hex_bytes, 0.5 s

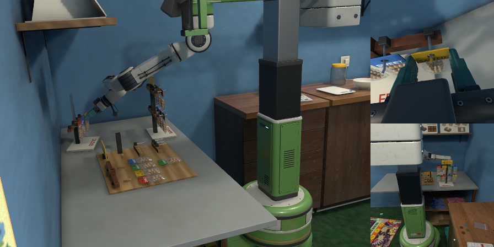R -581 525 1973, -82 58 -4, -5 0 100, 52. Base. Camera 1459, -2 29 96, 100 6 0

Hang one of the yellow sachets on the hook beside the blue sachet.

7FB7FE84A800800800772800800800
